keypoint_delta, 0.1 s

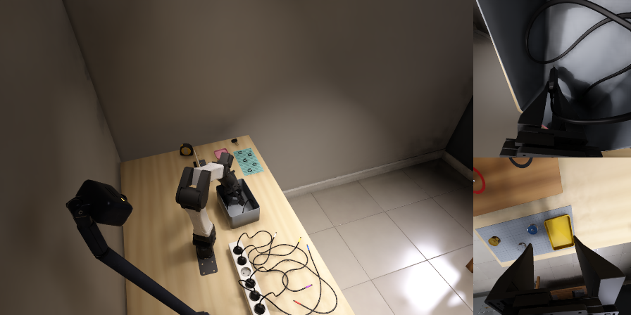R 302 1001 213, -2 100 3, -28 -3 96, 75. L -21 1076 980, 31 87 38, -87 42 -24, 13. Camera 1129, -2 65 76, 100 3 0

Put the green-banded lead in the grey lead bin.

R500500500 L500500500474514492529487507
